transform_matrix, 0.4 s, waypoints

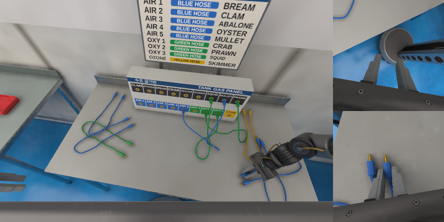R 301 -385 19, -16 46 -87, 95 31 -2, 14. L 222 491 236, 9 -54 -84, -75 -59 30, 30. Base. Head 0 54. Camera 123 0 790, 58 0 -81, 0 -100 0
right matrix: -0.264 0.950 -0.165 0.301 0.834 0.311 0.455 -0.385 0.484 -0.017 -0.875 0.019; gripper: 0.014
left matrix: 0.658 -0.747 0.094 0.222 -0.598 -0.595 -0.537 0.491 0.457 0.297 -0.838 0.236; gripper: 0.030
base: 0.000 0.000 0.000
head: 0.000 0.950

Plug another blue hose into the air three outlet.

right matrix: -0.223 0.969 -0.109 0.333 0.862 0.248 0.441 -0.332 0.455 0.004 -0.891 0.147; gripper: 0.000
head: -0.002 0.952
